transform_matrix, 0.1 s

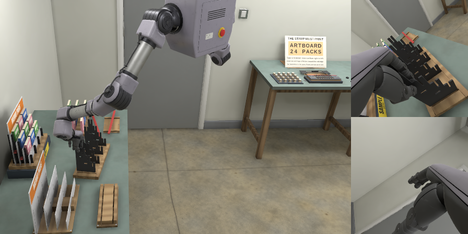R 537 -354 622, 55 -21 -80, 83 24 51, 96, tips 15 -12 123, 26 105 124, 5 106 125, -16 106 122, -40 102 103. L 300 480 167, 4 -7 -100, -61 79 -8, 0, tips 15 -39 124, 21 -53 125, 5 -53 125, -11 -48 122, -29 -50 109. Base. Camera -964 1237 1189, 57 -66 -50, -73 -68 6
right matrix: -0.085 0.828 0.554 0.537 0.947 0.240 -0.213 -0.354 -0.310 0.507 -0.804 0.622; gripper: 0.096; thumb: 0.015 -0.012 0.123; index: 0.026 0.105 0.124; middle: 0.005 0.106 0.125; ring: -0.016 0.106 0.122; little: -0.040 0.102 0.103
left matrix: -0.793 -0.608 0.043 0.300 -0.609 0.790 -0.073 0.480 0.011 -0.084 -0.996 0.167; gripper: 0.000; thumb: 0.015 -0.039 0.124; index: 0.021 -0.053 0.125; middle: 0.005 -0.053 0.125; ring: -0.011 -0.048 0.122; little: -0.029 -0.050 0.109
base: 0.000 0.000 0.000

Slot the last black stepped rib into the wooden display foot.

left matrix: -0.793 -0.608 0.043 0.300 -0.609 0.790 -0.074 0.479 0.011 -0.085 -0.996 0.166; thumb: 0.016 -0.048 0.120; index: 0.020 -0.049 0.123; middle: 0.005 -0.049 0.123; ring: -0.011 -0.049 0.122; little: -0.028 -0.050 0.109
